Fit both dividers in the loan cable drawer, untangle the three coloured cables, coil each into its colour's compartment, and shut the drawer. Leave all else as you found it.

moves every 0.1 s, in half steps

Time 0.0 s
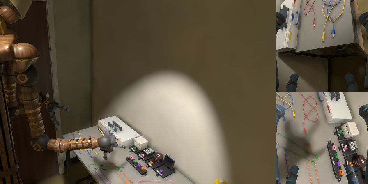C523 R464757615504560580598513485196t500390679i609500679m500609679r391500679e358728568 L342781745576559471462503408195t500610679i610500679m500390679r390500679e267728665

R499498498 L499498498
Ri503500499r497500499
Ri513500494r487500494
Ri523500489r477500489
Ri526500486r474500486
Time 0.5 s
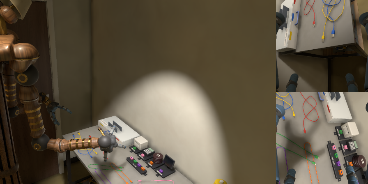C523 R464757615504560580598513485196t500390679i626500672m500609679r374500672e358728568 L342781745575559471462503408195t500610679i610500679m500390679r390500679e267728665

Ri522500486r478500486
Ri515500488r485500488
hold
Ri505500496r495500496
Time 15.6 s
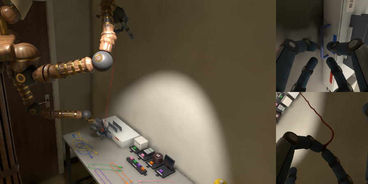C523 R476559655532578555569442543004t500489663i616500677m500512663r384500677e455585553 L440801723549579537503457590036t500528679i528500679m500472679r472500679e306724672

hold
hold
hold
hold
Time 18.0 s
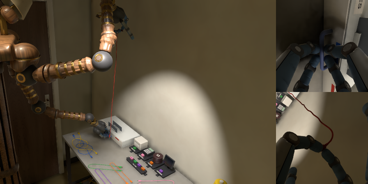C523 R476559656532578555569442543004t500489663i616500677m500512663r384500677e455585553 L446810728549579537503457590018t500519679i519500680m501482680r481501680e315721675

Lt500488493i482501490m499516490r515500491
Lt500477487i467501479m499530479r529499480
Lt500470480i459501469m499539469r538499469
Lt500472481i463504471m497536472r533496474
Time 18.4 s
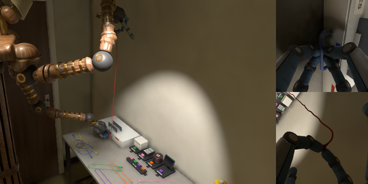C523 R476559656532578554569442543004t500489663i616500677m500512663r384500677e455585553 L446811728549579537503456590009t500515677i514497677m503486677r489505674e315721675

Li463505472m496536472r528493479
Li463506472
Li463507472r527492480
hold
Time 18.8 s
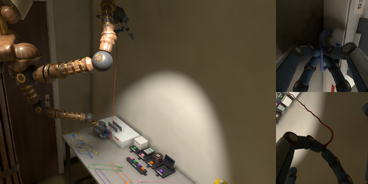C523 R476559656532578555569442543004t500489663i616500677m500512663r384500677e455585553 L446810728549579537503456590009t500515677i513497677m503486677r489504674e315721675

hold
Lt501474482i463509471m495536472r527491480
hold
L492496493t501474482i463510471r527489480
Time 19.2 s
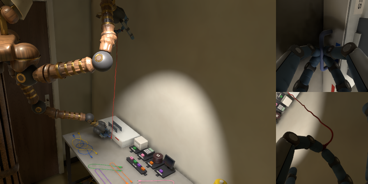C523 R476559656532578554569442543004t500489663i616500677m500512663r384500677e455585553 L446810728549579537503456590009t500515677i514497677m503486677r489504674e315721675

L479498486
L464498475
L446498461t501473482i463511471m494536472r527488481
L435498454t501473482
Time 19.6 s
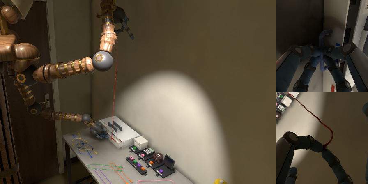C523 R476559656531578555569442543004t500489663i616500677m500512663r384500677e455585553 L438810722549579537503456590009t500515677i514497677m503486677r489504675e307724673

L433498451t501473482i463512471r526487481
L433498451t501473481i463513470r526486480
L433498451t501473481
L433498451t502473481i463514470r526486480
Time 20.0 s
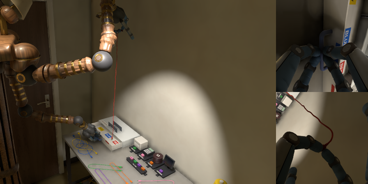C523 R476559656532578555569442543004t500489663i616500677m500512663r384500677e455585553 L424810711549579537503456590009t500515678i514497677m503486677r489504675e291727669

L434498453t502473481m493536472
L439498456t502473481r526485481
L451498465t502473480i463515469r526484480
L466498476t502473480
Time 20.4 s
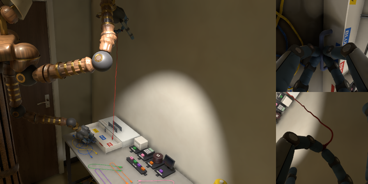C523 R475559656532578555569442543004t500489663i616500677m500512663r384500677e455585553 L412810703550579537503456590009t500515677i514497677m503486677r489504675e278728666

L483498488t502473480i463516469r526483480
Lt502473480m492536471
Lt502473480i462517469
Lt502473481r525482481
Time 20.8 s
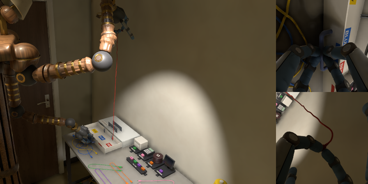C523 R476559656532578554569442543004t500489663i616500677m500512663r384500677e455585553 L411810702549579537503456590009t500515677i514497677m503486677r489504675e276728666

Lt502473481i462518469r525481481
Lt503473481
Lt503473480i462519468
Lt501485491i479511486m496520487r514490491
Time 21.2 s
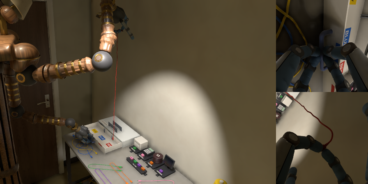C523 R476559656532578555569442543004t500489663i616500677m500512663r384500677e455585553 L411810702549579537503456590009t500515677i514497677m503486677r489504675e276728666

Lt500499500i499500500m500501500r501500500
Lt500501500i501500500m500499500r499500500
Lt500501500i501500500m500499500r498499500
Lt500501499i501501499m499499499r498499500
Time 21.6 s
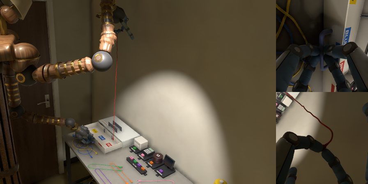C523 R476559656532578555569442543004t500489663i616500677m500512663r384500677e455585553 L411810702549579537503456590014t500518679i516497678m504484678r487505675e276728666

Lt500502499i502501499m499498499r497499500
Lt500509499i510502499m498490500r489497501
Lt500510500i513503500m497488501r485495503
Li509502501m498491502
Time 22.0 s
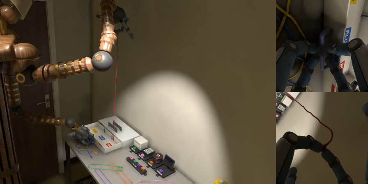C523 R476559656532578554569442543004t500489663i616500677m500512663r384500677e455585553 L411810702549579537503457590032t500527678i526499677m501475678r476501677e276728666

Lt500502501r494498502
L495490497i500501500m499500500r498500501
L485478491t500494498i492501496m499509496r507500497
L483458491t500490496i486501494m499515493r514500494
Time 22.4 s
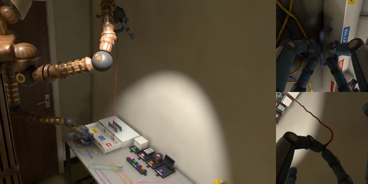C523 R476559656532578555569442543004t500489663i616500677m500512663r384500677e455585553 L410807701549579536503457590028t500525677i524500676m500477677r476500676e274728666

L491436495t500491495i487500494m500514493r514500493
L510424510t500505503i506500504m500493504r494500504
L538424528t500508504m500488506
L556426542
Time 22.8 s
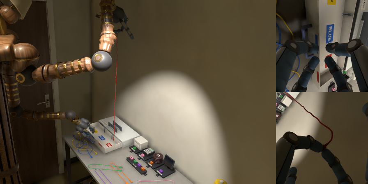C523 R475559656532578555569442543004t500489663i616500677m500512663r384500677e455585553 L415791704550579536503457590031t500526678i525500678m500476678r476500678e274728666

L563430547498500501500
Rt500508494m500486489 L564438551492502503500i501500500
L567448559483504508500
L567466562476504514500
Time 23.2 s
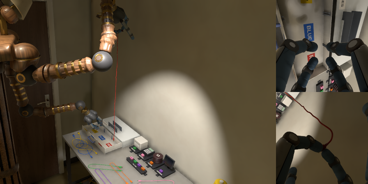C523 R476559656532578555569442543004t500489663i616500677m500512663r384500677e455585553 L430779717546584528506465593034t500527679i527500678m500473679r473500679e292727670

L563486560470504517500
L560498559465506517500
L555502556465506517500
L550502550468506515500
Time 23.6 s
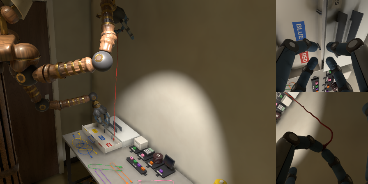C523 R476559656532578554569442543004t500489663i616500677m500512663r384500677e455585553 L443779729535594503513491599034t500527679i527500678m500473679r473500679e320719681

L545502546470506514500
L537500540474504513500
L530500535480502511500
L528502532482502509500
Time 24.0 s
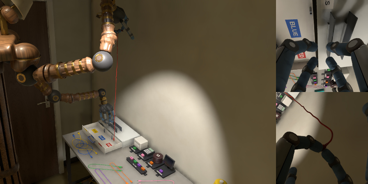C523 R476559656532578554569442543004t500489663i616500677m500512663r384500677e455585553 L452781737526595484517512598034t500527679i527500678m500473679r473500679e340704694

L525500528483504508500
L519498523487502506500
L514500517491500505500
L510498513492502503500
